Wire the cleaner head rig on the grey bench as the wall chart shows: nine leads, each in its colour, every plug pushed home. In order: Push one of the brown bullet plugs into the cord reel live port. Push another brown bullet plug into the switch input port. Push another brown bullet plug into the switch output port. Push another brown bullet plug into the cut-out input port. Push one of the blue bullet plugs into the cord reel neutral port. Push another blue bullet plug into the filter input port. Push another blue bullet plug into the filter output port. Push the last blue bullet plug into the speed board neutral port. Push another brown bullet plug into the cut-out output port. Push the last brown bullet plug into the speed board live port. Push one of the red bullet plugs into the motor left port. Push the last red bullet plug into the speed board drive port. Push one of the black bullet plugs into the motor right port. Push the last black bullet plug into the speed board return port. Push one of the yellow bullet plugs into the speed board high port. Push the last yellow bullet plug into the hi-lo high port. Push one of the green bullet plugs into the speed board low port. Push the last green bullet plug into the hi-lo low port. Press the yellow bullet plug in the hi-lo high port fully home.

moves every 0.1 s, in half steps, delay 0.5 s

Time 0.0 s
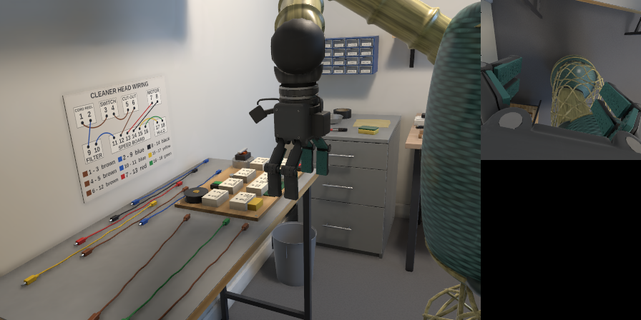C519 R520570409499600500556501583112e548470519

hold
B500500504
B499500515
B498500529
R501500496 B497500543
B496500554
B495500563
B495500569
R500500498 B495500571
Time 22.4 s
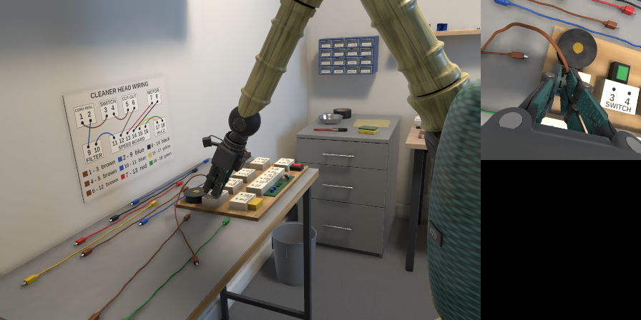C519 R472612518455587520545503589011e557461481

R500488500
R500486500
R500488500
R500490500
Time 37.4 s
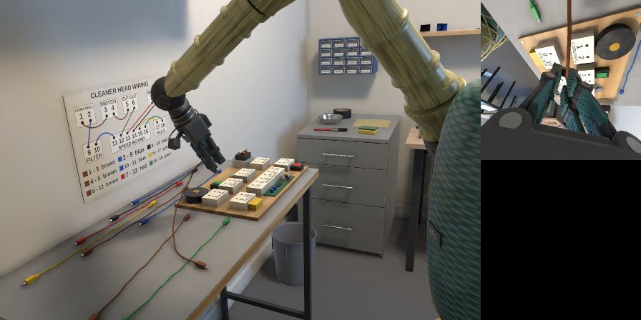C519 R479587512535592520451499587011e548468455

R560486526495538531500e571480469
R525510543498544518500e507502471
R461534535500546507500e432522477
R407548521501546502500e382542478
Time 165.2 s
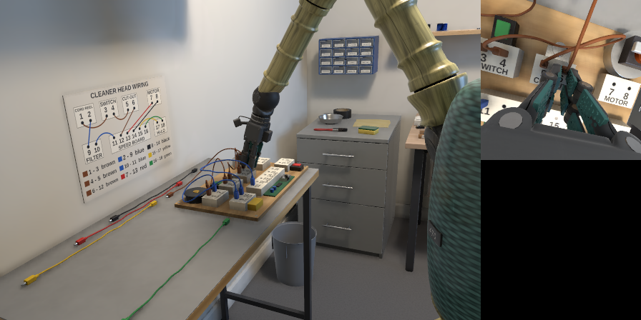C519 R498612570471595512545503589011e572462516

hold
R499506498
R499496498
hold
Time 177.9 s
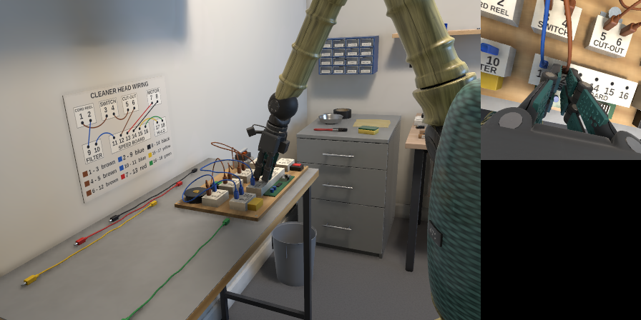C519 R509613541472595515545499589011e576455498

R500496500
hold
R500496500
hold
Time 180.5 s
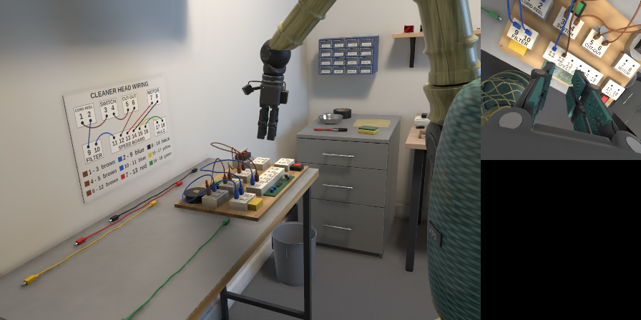C519 R513574541491600502512499599030e588448472

R405498491507454478500
R403500490507450485500e432536501
R401500491504448492500e445532505
R400502490503450498500
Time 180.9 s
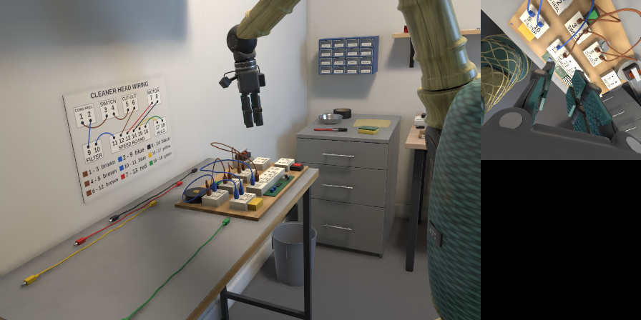C519 R499568541514599504479499598030e570454472

R408502491501452502500
R421504492500458503500
R437506493500464503500
R452510495500470500500
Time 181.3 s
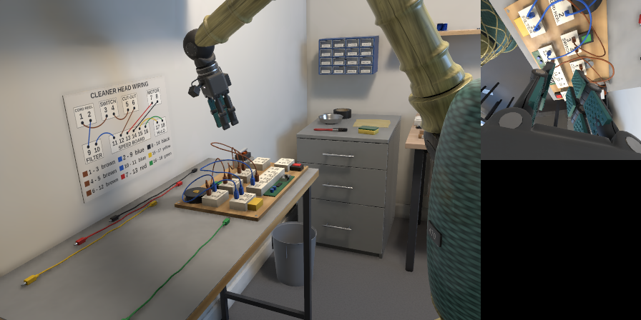C519 R478567539526595516445500584030e554462473

R468512496500478500500
R479510498500484503500
R489506498
hold
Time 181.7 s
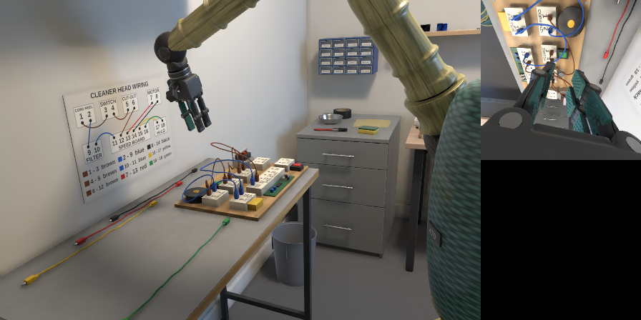C519 R459567537519595525421500561030e548467477

hold
hold
R492498516509500496500
R481498535519500489500
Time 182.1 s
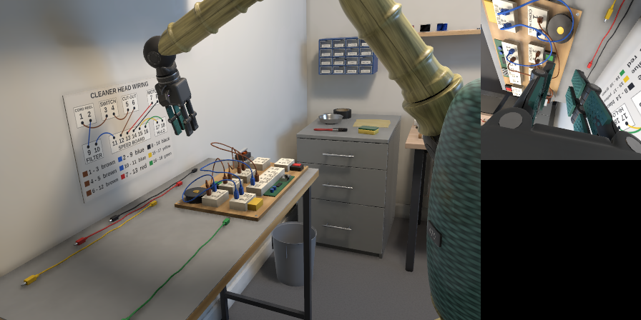C519 R452570537515595527412500548030e546468479

R468506549527500483500
R464516560535500480500
R464536560541500478500
R465556554543500477500
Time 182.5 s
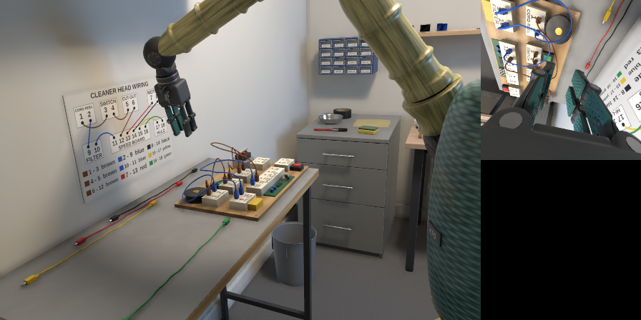C519 R451569538515594530412499548030e545469478

R467572543543498477500
R471580535545498478500
R478586525546498478500
R484592519543500477500
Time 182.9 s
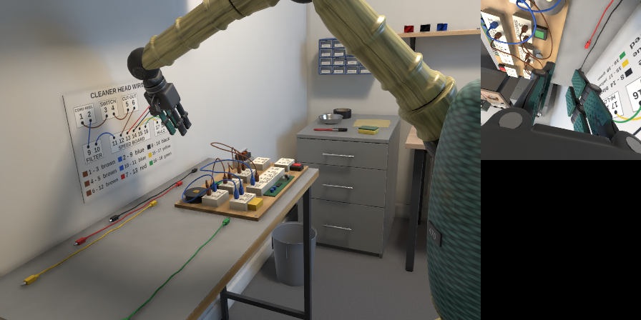C519 R444573550528581551412501548030e528483472

R490594517538500481500
R494590516528498485500
R495574518519498489500
R495558521511498495500
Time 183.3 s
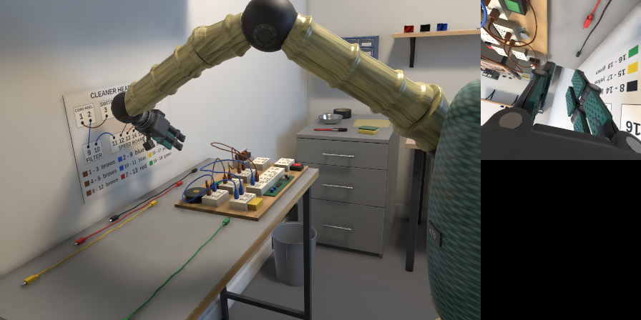C519 R438590559540555573412500548030e510509462

R498546521
R499532516
R499516508
hold
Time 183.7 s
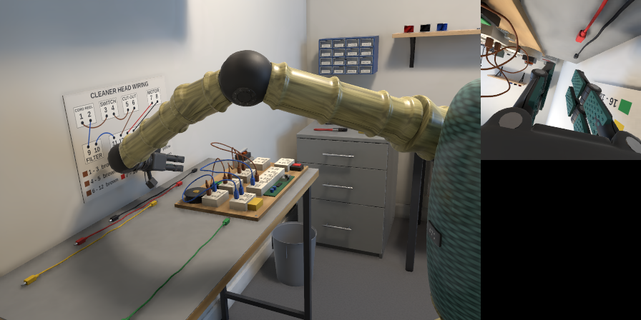C519 R435609562546533583412501548030e499533459

hold
hold
R504512499502500499493
R506522498
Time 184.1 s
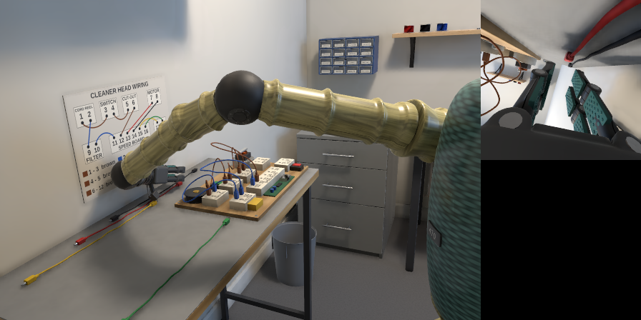C519 R435617566545531583412500548030e497540461

R500524497
R496518498
R497510500
R499506498
hold
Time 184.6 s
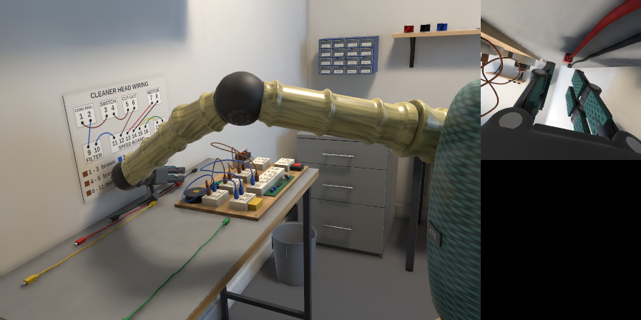C519 R435619566545531584412500548023e496541461

R499506498500500500477
hold
hold
hold
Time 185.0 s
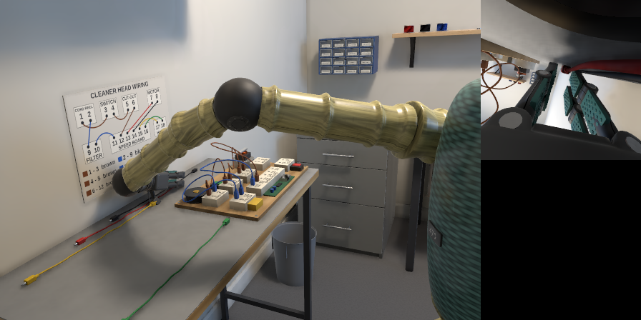C519 R435621566546530584412500548023e496543461

hold
hold
R507482500492500503500
R514458500487500506500
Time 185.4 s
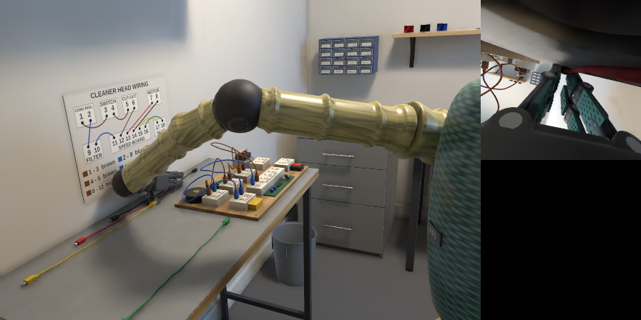C519 R435621566546529584412499548011e496544461

R522430511479500512500e529406506
R528420526470500516500
R533426550462500522500
R538438568456500524500
R542444578454500525500
